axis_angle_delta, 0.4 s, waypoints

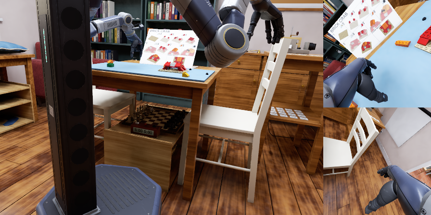R 464 -343 930, 0 0 -100, 97 -26 0, 96, tips 15 -12 123, 21 106 124, 4 106 125, -13 107 122, -28 104 102. L 468 463 804, -2 2 -100, -93 -36 1, 58, tips 14 3 124, 15 -96 126, 6 -44 74, -10 -40 66, -21 -39 59. Base. Camera -354 -759 912, 63 72 -30, 76 -64 5

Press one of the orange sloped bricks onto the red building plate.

right position: 0.0 0.0 0.0
left position: -4.1 10.2 -0.6; rotation: -0.02 0.00 1.00 31.4; gripper: 5.8; thumb: 0.0 0.0 0.0; index: 0.0 0.0 0.0; middle: 0.0 0.0 -0.1; ring: 0.0 0.0 0.0; little: 0.0 0.0 0.0
base: 0.0 0.0 0.0
